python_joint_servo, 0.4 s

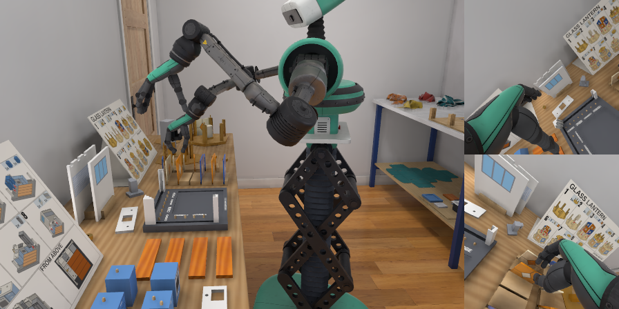R joints 79 1 -92 81 42 -75 78, 483 153 128, 1 0 -100, 99 17 1, 17, tips 15 31 125, 24 63 125, 6 63 125, -10 40 66, -21 39 60. L joints 5 67 32 117 67 -97 19, 398 447 336, -1 0 -100, -99 -14 1, 96, tips 15 12 123, 21 -106 124, 4 -106 125, -13 -107 122, -28 -104 102. Torso joints 373. Base. Camera -20 1393 513, 23 -93 -30, -97 -23 -2
right.servo_j([1.380, 0.021, -1.613, 1.422, 0.730, -1.312, 1.353])
right.gripper.move(0.017)
right.move_thumb(0.015, 0.031, 0.125)
right.move_index(0.024, 0.063, 0.125)
right.move_middle(0.006, 0.063, 0.125)
right.move_ring(-0.010, 0.040, 0.066)
right.move_little(-0.021, 0.039, 0.060)
left.servo_j([0.088, 1.175, 0.555, 2.040, 1.168, -1.699, 0.337])
left.gripper.move(0.096)
left.move_thumb(0.015, 0.012, 0.123)
left.move_index(0.021, -0.106, 0.124)
left.move_middle(0.004, -0.106, 0.125)
left.move_ring(-0.013, -0.107, 0.122)
left.move_little(-0.028, -0.104, 0.102)
torso.move(0.373)
base.move(0.000, 0.000, 0.000)

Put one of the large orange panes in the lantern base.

right.servo_j([1.362, 0.014, -1.623, 1.396, 0.714, -1.290, 1.351])
right.move_ring(-0.010, 0.041, 0.066)
left.servo_j([0.088, 1.175, 0.554, 2.039, 1.168, -1.698, 0.337])
